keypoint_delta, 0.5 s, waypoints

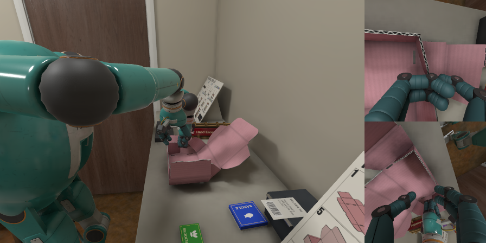R -33 290 609, 0 94 33, -92 -13 37, 36, tips 0 -27 145, 12 26 146, -12 26 146. L -14 403 769, -17 97 16, -8 -18 98, 0, tips 0 31 129, 12 23 91, -12 21 94. Base. Camera 425, -1 33 94, 100 2 0

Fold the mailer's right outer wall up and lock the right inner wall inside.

R480520534495495515495507477t500500500i500500500m500500500 L498506500500499501500499501t500500500i500497507m500500500 B500500500
